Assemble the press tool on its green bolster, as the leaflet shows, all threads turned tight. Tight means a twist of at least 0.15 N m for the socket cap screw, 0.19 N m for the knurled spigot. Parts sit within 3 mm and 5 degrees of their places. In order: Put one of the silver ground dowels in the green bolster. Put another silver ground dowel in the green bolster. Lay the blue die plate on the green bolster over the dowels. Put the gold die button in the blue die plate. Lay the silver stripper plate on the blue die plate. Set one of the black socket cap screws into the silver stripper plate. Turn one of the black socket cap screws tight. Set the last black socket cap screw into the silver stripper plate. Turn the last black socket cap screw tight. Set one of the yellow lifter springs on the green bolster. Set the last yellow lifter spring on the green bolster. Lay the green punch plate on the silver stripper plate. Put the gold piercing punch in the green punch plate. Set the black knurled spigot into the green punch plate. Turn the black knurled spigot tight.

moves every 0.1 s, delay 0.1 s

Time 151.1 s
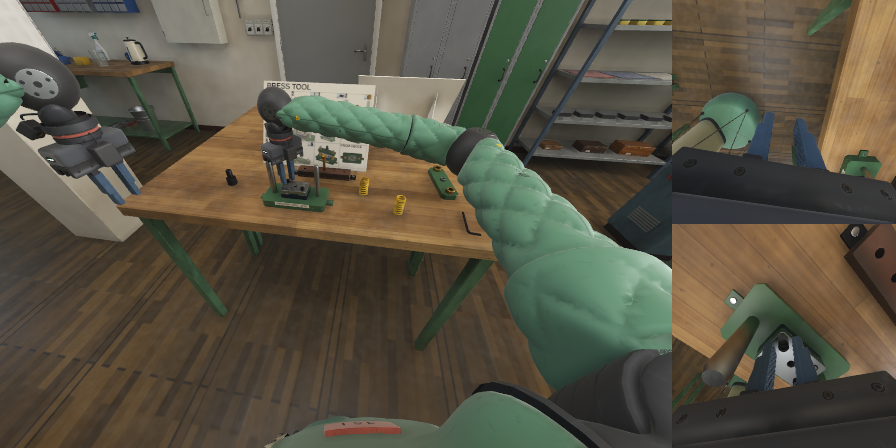C543 R464600407500600500561500579021e586563381 L390575352500600500531500595026e313537253

R501499499500444500500
R501499499500443501500
R501498500500443501500
R501498500500444500500
R501498499500444500500
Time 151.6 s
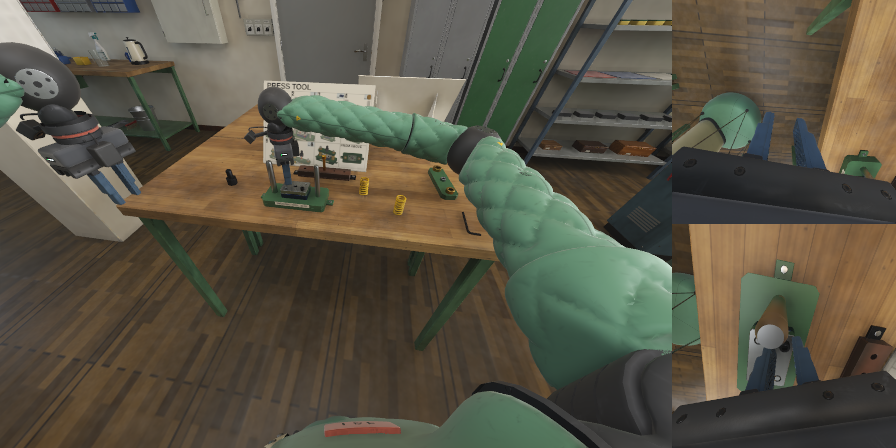C543 R464600407500600500466500594021e587562381 L390575352500600500531500595026e313537253

R501499499500444500500
R501499499500444500500
R501499499500443500500
R501499499500443500500
R502499499500444500500
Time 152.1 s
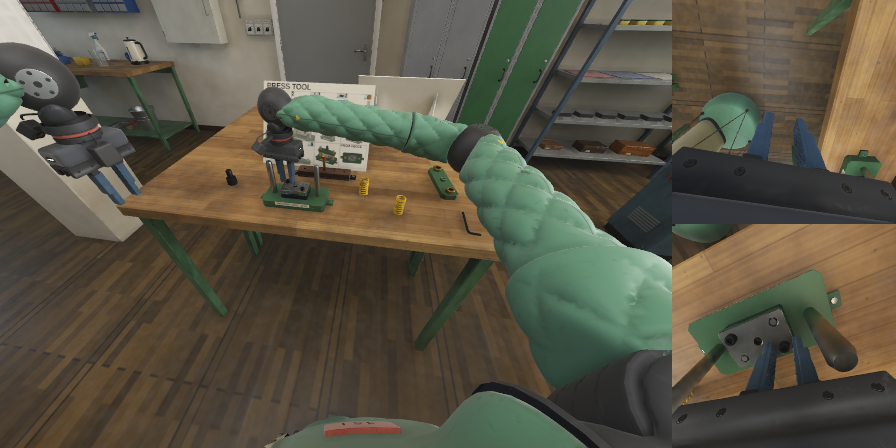C543 R464600407500600500402500521021e587561381 L390576352500600500531500595026e313537253

R501499499500443500500e495499501
R501499499500443500500
R501499499500443500500
R501499499500447500500
R501499499500465500500
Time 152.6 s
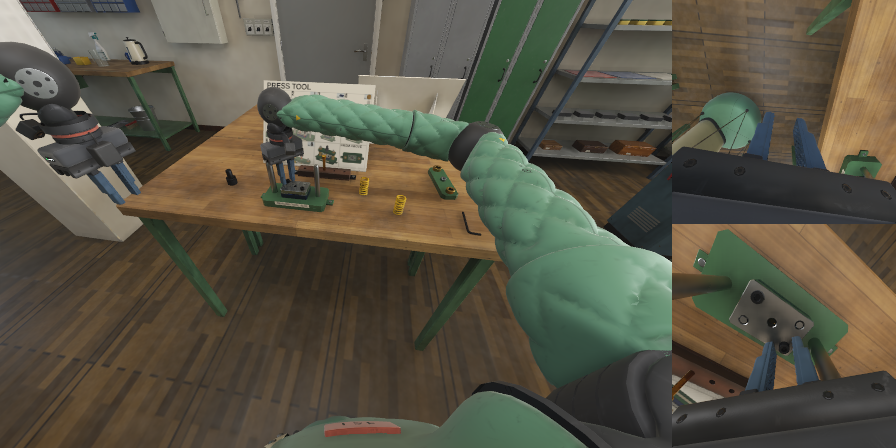C543 R464601407500600500430500429021e587559381 L390575352500600500531500595026e313537253

R501498499500487500500
R502498499500498500500
hold
R501499500500500500478
hold
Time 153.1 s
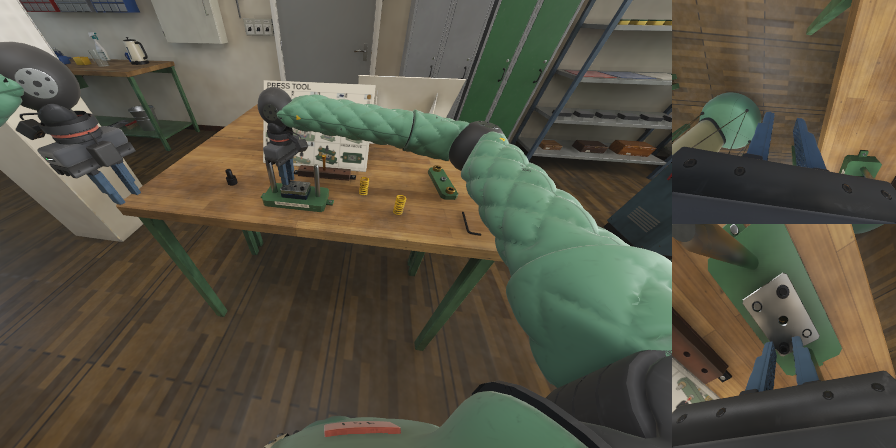C543 R464601407500600500455500411021e587559381 L390575352500600500531500595026e313537253

hold
hold
R501498499500504500500
R501498499500523500500
R501498499500543500500
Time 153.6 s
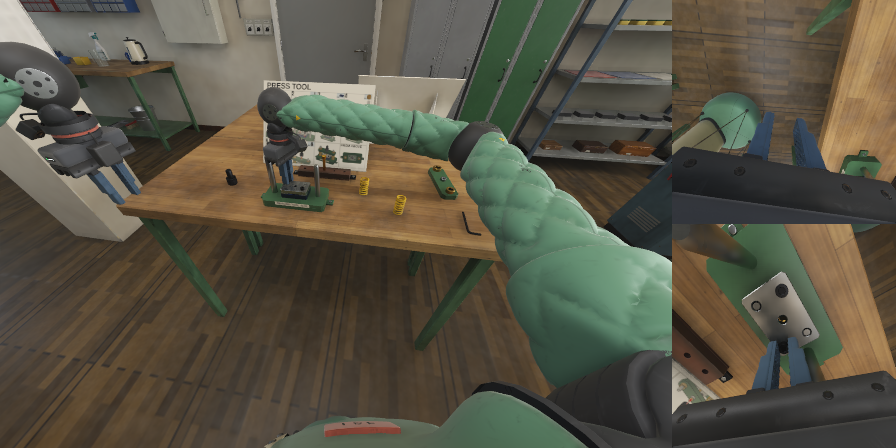C543 R464601407500600500451500413012e587559381 L390575352500600500531500595026e313537253

R501498499500555500500
R502498499501556500500
R502498499501556500500
R502498499500556500500e495500501
R502498499500557500500
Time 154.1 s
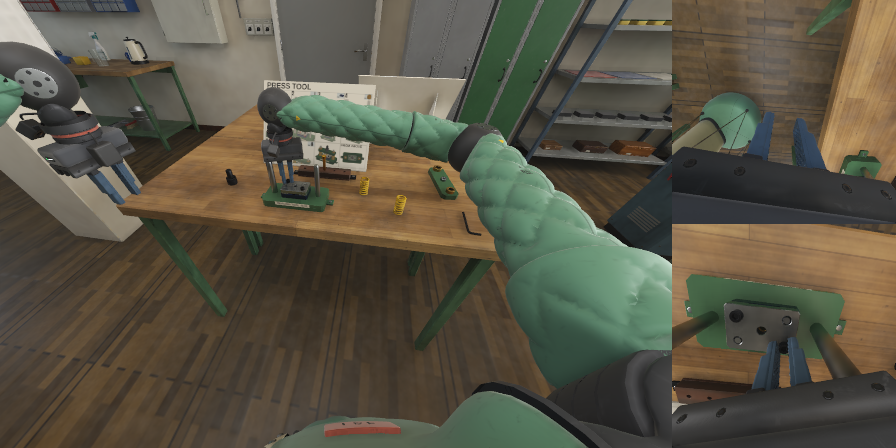C543 R464601407500600500401500490012e587560381 L390575351500600500531500595026e313537253

R502498499500557500500
R502498499500558500500
R502498499500557500500
R502498499500557500500
R502498499500557500500
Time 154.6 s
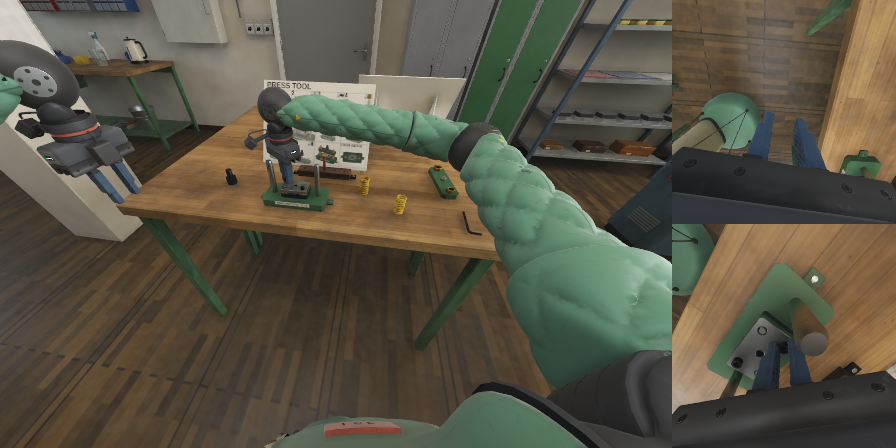C543 R464600407500600500439500579012e587560381 L390575351500600500531500595026e313537253

R502498499500557500500
R502498499500557500500
R502498499500557500500
R502498499500557500500
R502498499500556500500
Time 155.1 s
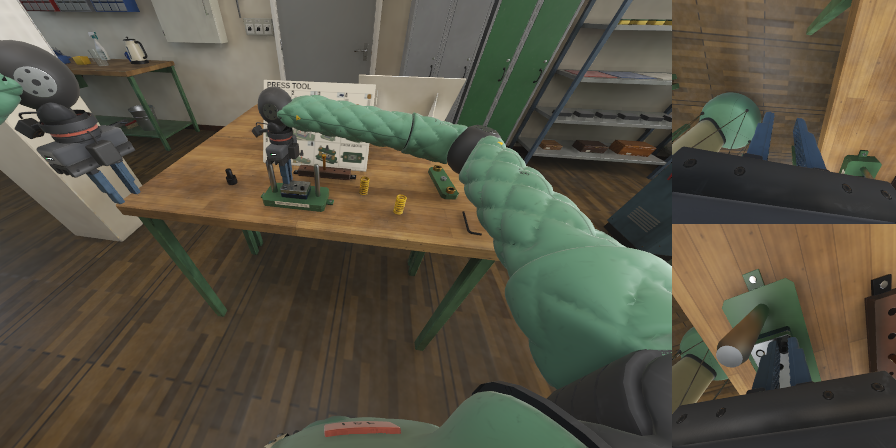C543 R464600407500600500535500594012e587562381 L390575351500600500531500595026e313537253

R502498499500557500500
R502497498500556499500
R502497498500556499500
R502497498500557500500
R502497498500557500500
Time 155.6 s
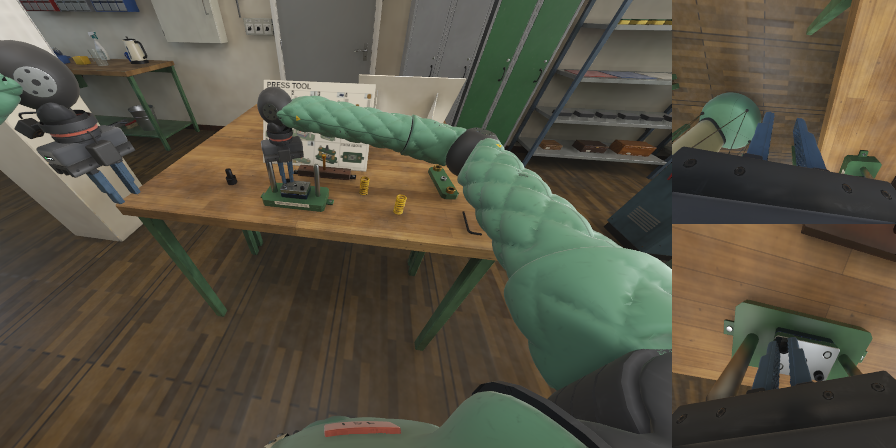C543 R464600407500600500598500520012e587563380 L390575351500600500531500595026e313537253

R502497498500556500500
R502497498500557500500
R502497498499557500500
R502497498499557500500
R502497498500557500500
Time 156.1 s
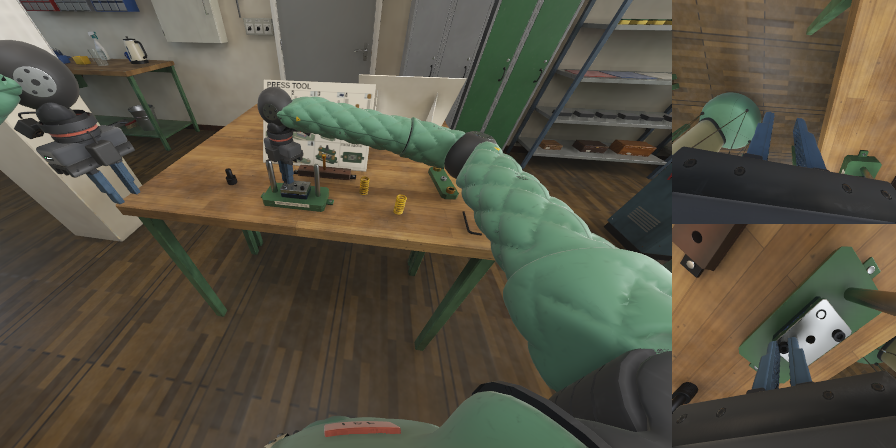C543 R464601407500600500569500428012e587565380 L390575351500600500531500595026e313537253

R502497498500552500500
R501497499500535500500
R501497499500515500500
hold
hold
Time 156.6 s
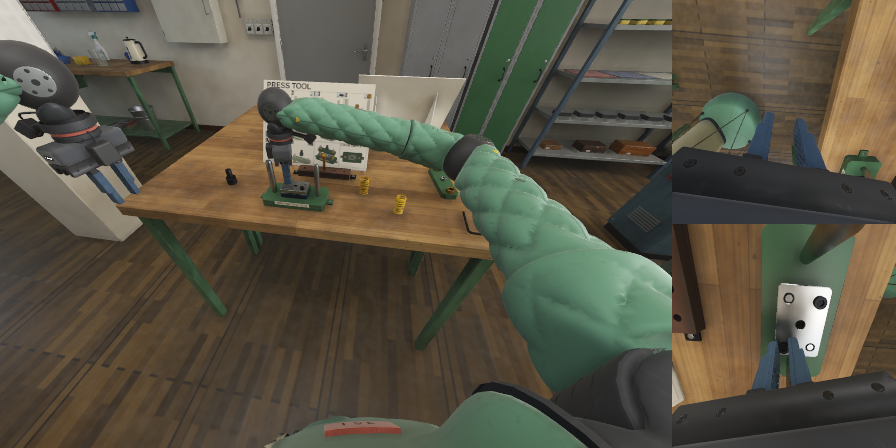C543 R464601407500600500515500401012e586567380 L390575351500600500531500595026e313537253

R502497499500499500510
hold
hold
hold
R501499499500497500500
R501499499500478500500
